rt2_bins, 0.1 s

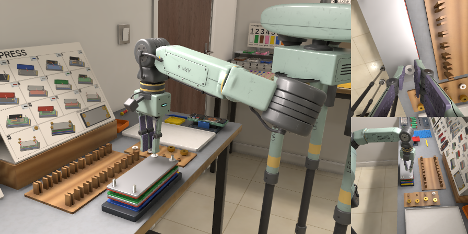R 618 -142 959, 0 -1 -100, 24 -97 1, 18. Base. Camera 1034 572 1306, -54 -78 -31, -83 56 3

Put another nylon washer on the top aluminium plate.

0 143 143 128 128 128 128 230 128 128 128
